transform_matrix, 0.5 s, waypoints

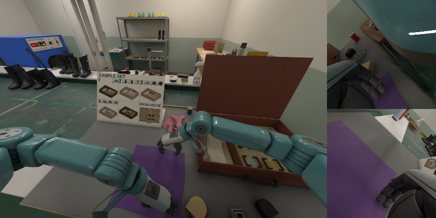R 444 -27 23, 0 1 -100, 21 98 0, 46, tips 15 17 124, 21 77 125, 4 78 125. L 251 18 24, 0 0 -100, 21 98 0, 45, tips 15 -17 124, 21 -77 125, 4 -77 125. Base. Head 0 37. Camera 161 0 489, 80 0 -60, 0 -100 0
right matrix: -0.977 0.212 -0.003 0.444 0.212 0.977 0.006 -0.027 0.005 0.005 -1.000 0.023; gripper: 0.046; thumb: 0.015 0.017 0.124; index: 0.021 0.077 0.125; middle: 0.004 0.078 0.125
left matrix: -0.977 0.213 -0.003 0.251 0.213 0.977 -0.001 0.018 0.002 -0.002 -1.000 0.024; gripper: 0.045; thumb: 0.015 -0.017 0.124; index: 0.021 -0.077 0.125; middle: 0.004 -0.077 0.125
base: 0.000 0.000 0.000
head: 0.001 0.649

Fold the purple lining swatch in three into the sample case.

right matrix: -0.977 0.213 -0.003 0.445 0.213 0.977 0.006 -0.027 0.004 0.005 -1.000 0.012; gripper: 0.045
left matrix: -0.977 0.213 -0.003 0.250 0.213 0.977 -0.002 0.018 0.002 -0.002 -1.000 0.015; middle: 0.004 -0.078 0.125
head: 0.003 0.648
